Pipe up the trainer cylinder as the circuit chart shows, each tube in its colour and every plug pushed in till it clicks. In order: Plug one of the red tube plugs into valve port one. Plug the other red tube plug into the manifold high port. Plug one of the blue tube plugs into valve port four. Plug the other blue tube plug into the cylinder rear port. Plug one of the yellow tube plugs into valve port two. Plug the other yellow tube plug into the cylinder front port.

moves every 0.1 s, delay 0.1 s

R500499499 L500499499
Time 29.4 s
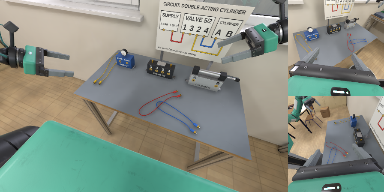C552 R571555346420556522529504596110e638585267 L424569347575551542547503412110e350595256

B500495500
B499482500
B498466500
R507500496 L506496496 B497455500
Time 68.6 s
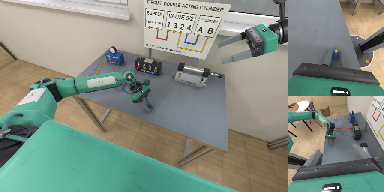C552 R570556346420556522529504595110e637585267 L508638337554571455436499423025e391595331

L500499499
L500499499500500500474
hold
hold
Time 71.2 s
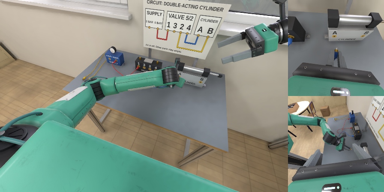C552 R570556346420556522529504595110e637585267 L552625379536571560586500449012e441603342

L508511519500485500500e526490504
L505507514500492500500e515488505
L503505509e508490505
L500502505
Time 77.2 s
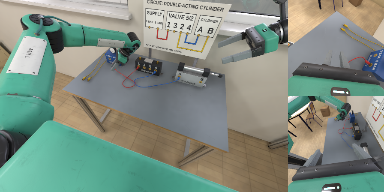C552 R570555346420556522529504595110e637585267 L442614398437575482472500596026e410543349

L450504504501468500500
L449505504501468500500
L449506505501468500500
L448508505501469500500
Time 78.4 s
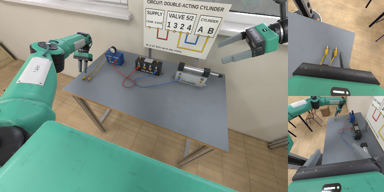C552 R571555346420556522529504595110e638585267 L392628404485577438403500524026e405562347

L500500497500500500500
hold
hold
hold
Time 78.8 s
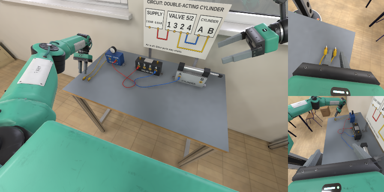C552 R570555346420556522529504595110e637585267 L391629404485577438403500524026e405563347

hold
hold
L502498497
hold
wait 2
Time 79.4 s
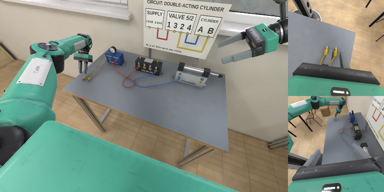C552 R570555346420556522529504595110e637585267 L392629404485577438403500524026e404563347

L500507493
L500516489500499501500
L499519490
L499515494
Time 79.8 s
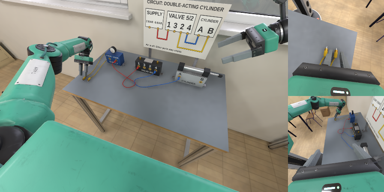C552 R570555346420556522529504596110e638585267 L391635401485576437403499523026e402565346

L500510497
L501505498501500500500
L501501498
L500499498
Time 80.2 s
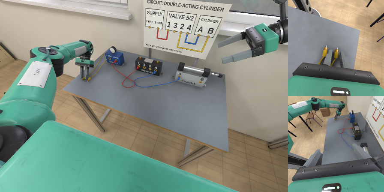C552 R570555346420556522529504595110e637585267 L391638401485577438403499523026e402566346

hold
L501499498500500500474
hold
hold
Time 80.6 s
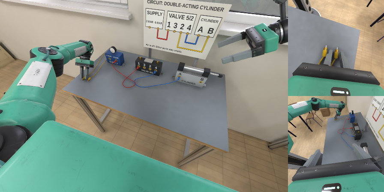C552 R570555346420556522529504595110e637585267 L391638401485577438403499523012e402566346

L500498498
hold
hold
hold
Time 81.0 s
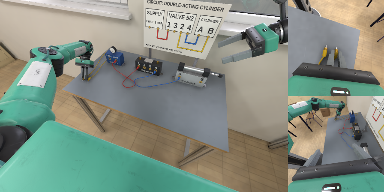C552 R570555346420556522529504595110e637585267 L391638401485577438403499523012e402566346

L503486498500505500500
L507474497500511500500
L515468495500519500500
L523469494500526500500
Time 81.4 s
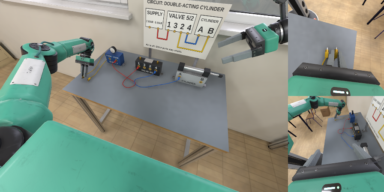C552 R570555346420556522529504596110e638585267 L394630400475577441407499538012e397559344

Re499500501 L530474494500530500500e495473498
L533479495500531500500
L534485495499531500500
L534488496499531499500
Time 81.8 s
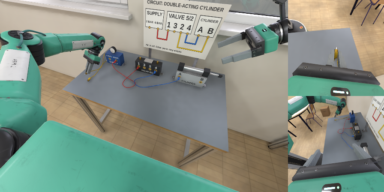C552 R570556346420556522529504596110e637585267 L407622398452577458433499574012e394549343

L534491496500530499500
L534492497500530500500
L534494498500531500500
L535495498500531500500
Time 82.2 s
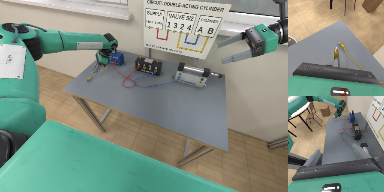C552 R570556346420556522529504596110e637585267 L421619398438577483472499596012e395544343

L535496498500531499500
L535496499500531499500e511489504
L535498500500531500500
L536498500500531500500
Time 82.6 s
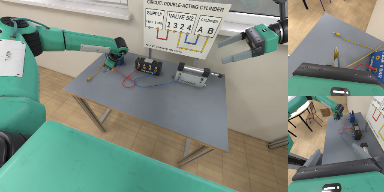C552 R570555346420556522529504596110e637585267 L434618398437577508511499599012e397541344

L536499499499531500500
L536499500500531499500
L537500500500531499500
L538501500500531500500
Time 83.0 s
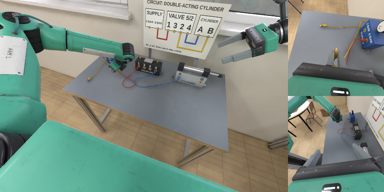C552 R570555346420556522529504596110e637585267 L451618398448577538559500581012e401538345

L539502500500531500500e508496503
L540502500500531499500e509496503
L541502500500531499500e506496502
L541503500500532499500e506500502
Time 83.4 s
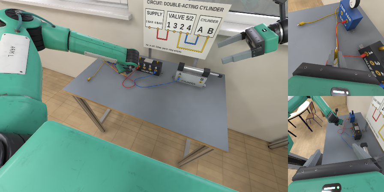C552 R570556346420556522529504596110e637585267 L466619398467577554585500552012e403537346

L542505501500532499500e507502503
L544505502500531499500e508503504
L545506503500531499500e511505505
L545508504500531500500e512505505
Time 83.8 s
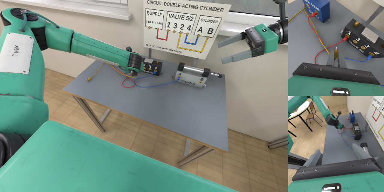C552 R570556346420556522529504596110e637585267 L487622399498577564600500504012e407537347

L541509506500529500500e512505505
L537509509500525499500e512505505
L530509511500519499500
L522510513500513499500e510512505
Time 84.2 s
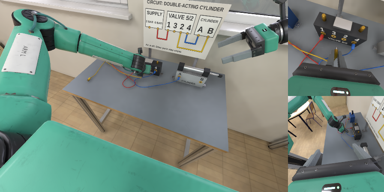C552 R570555346420556522529504595110e637585267 L502626403520577560595500468012e412539349

L514508511500507499500e506515504
L507504509e504515503
L502501504
hold
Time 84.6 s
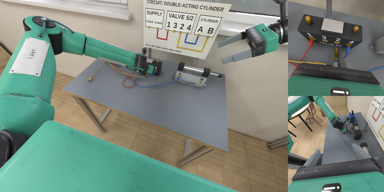C552 R570555346420556522529504595110e637585267 L507628407525577559592499462012e414543350

hold
hold
hold
hold
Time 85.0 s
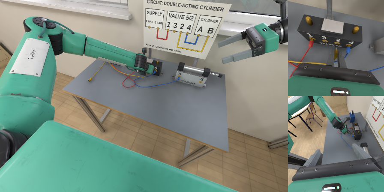C552 R570555346420556522529504595110e637585267 L506628407525577559593499462012e413543350

hold
L498500500
hold
L499500500
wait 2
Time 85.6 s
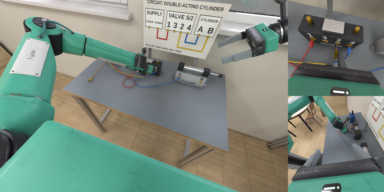C552 R570555346420556522529504595110e637585267 L506628407525577559593499462012e413544350

L501499502
L502499504
L503498505
L503498506
L503499507
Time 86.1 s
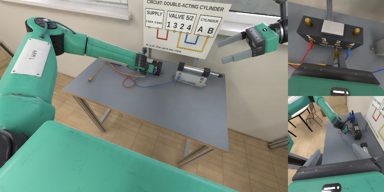C552 R570555346420556522529504595110e637585267 L507628409525577559593499462012e415544351

L503499507
L504499508
L504499511
L503499510
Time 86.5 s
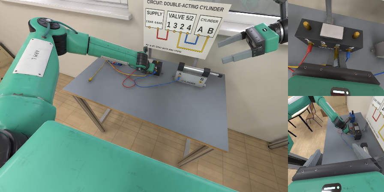C552 R570555346420556522529504596110e637585267 L508628412525577558592499462012e417544352

L503499509
hold
L502499506
hold
